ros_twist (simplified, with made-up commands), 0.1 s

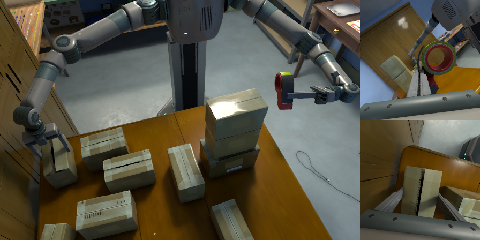R 539 -795 110, 0 1 -100, -14 99 1, 104. L 620 274 252, -23 -97 -1, -83 20 -52, 3. Base. Camera 1307 -359 1085, -63 12 -77, 24 97 -4

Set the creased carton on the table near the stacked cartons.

right_twist: {linear: {x: 0.000, y: 0.000, z: 0.083}, angular: {x: 0.00, y: 0.00, z: 0.00}}
right_gripper: {position: 0.102}
left_twist: {linear: {x: 0.000, y: 0.000, z: 0.000}, angular: {x: 0.00, y: 0.00, z: 0.00}}
left_gripper: {position: 0.000}
cmd_vel: {linear: {x: 0.000, y: 0.000}, angular: {z: 0.00}}
